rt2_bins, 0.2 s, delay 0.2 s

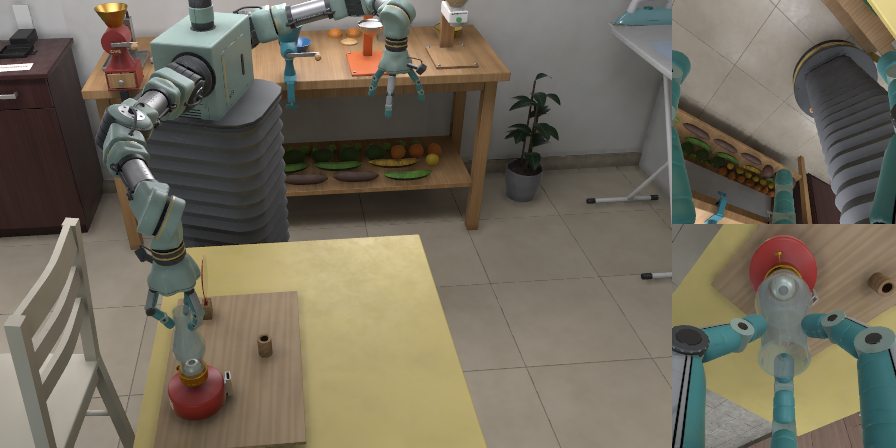R 291 -786 239, 2 0 -100, 80 60 1, 32, tips 0 -24 146, 21 12 146, -21 12 146. L 537 83 336, 0 0 -100, 0 -100 0, 142, tips 0 82 147, 71 -41 147, -71 -41 147. Base. Camera 822 -1618 1107, -21 79 -57, 97 25 -1

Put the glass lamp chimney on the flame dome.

0 128 128 124 128 128 128 223 128 128 128 128 128 128 128 128 128 128 128 128 128 128 128 0 128 128 128 128 128 128 128 128 128 128 128 128
